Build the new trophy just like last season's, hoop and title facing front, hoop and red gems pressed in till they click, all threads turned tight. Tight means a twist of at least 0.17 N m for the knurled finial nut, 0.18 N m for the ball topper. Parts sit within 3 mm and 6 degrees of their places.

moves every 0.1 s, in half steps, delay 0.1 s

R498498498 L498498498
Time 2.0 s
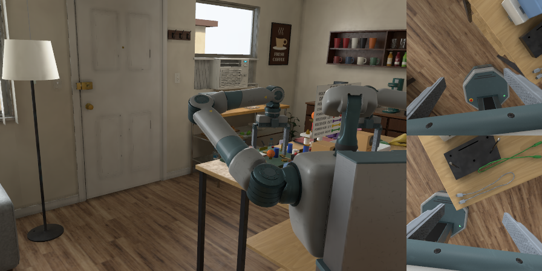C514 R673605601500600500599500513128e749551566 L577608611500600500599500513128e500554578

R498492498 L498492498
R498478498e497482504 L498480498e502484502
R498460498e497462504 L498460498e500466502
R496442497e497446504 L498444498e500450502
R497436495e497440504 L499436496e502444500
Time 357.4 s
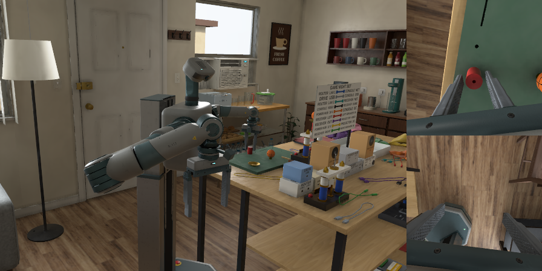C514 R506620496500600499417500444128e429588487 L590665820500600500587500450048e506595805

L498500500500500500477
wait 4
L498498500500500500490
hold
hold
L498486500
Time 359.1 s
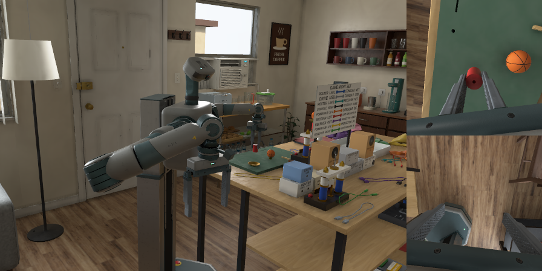C514 R506621496500600499417500444128e429588487 L596655800500600501587500450033e512594805

L551448343
L551448343498502502500
L551448341
L551448341
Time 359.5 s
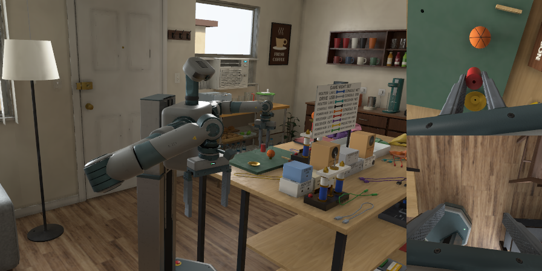C514 R506620496500600499417500444128e429588487 L604648778500600501586500450033e526589805

L551448341
L553448344
L555448344498502500500
L556448346e634450436
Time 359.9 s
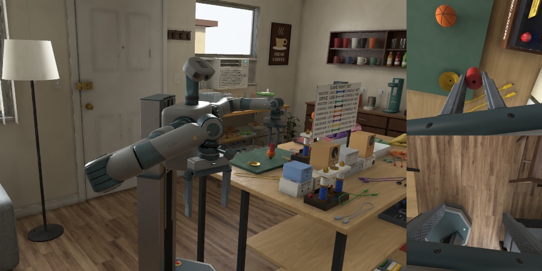C514 R506621495500600499417500444128e429588487 L613639753499600501586501449033e547583800

L558446347e634444426
L560446347e630440417
L562446348e626438406
L562448348e622446397
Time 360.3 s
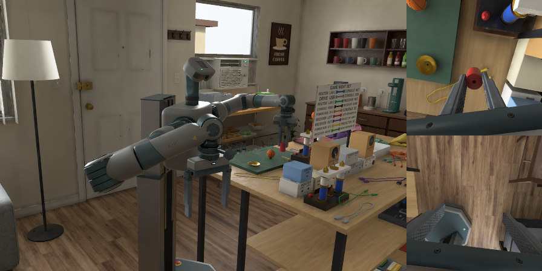C514 R506621495500600499417500444128e429588488 L623631729499600501586501448033e569574788

L564446350498502498500e616444385
L566448350
L566448350
L568448351
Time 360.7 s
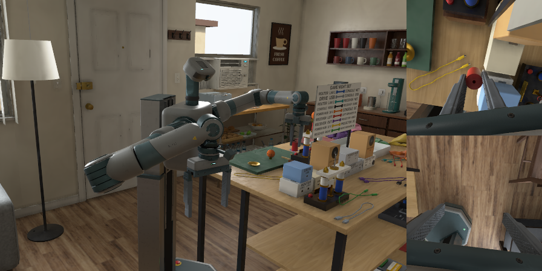C514 R506621495500600499417500444128e429588488 L635622701499600500585501448033e588565771

L568448351
L568448351498502500500
L568448351e567458344
L570446351
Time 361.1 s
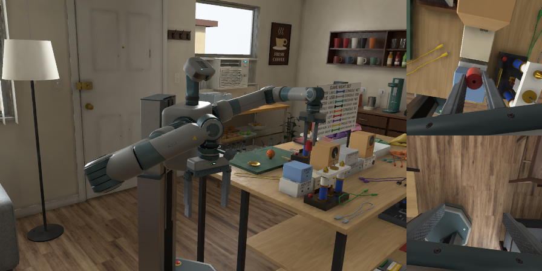C514 R506621495500600499417500444128e429588488 L646614677499600500585501448033e602558749

L567448355
L562452368
L555458385
L540468414501502496500
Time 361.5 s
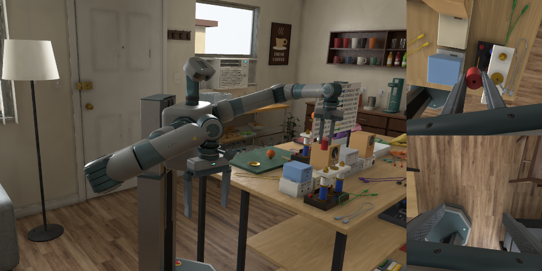C514 R506621495500600499417500444128e429588488 L657606654498600500585501447033e611552723

L528478443
L516486471
hold
hold
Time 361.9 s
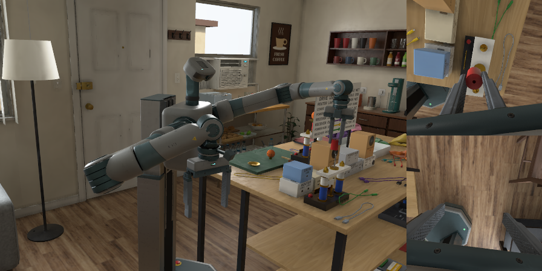C514 R506621495500600500417500444128e429588488 L663602642500600501584501446033e613550709

hold
hold
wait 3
L497498505
hold
